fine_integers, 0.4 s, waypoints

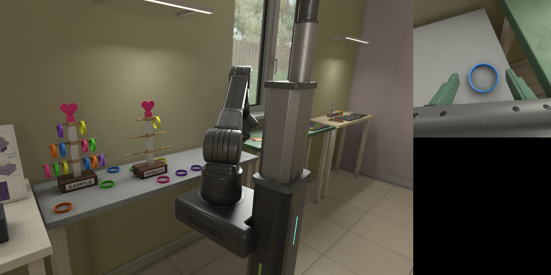R 454 -644 57, 62 -25 -74, -37 -93 0, 77. Base. Camera -419 636 522, 63 -73 -27, -75 -66 3
45436,-64433,5693,27584,-5373,10658,7654,0,0,0

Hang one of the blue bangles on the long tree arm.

46821,-65023,1774,27545,-5266,10690,7654,-2,-14,0
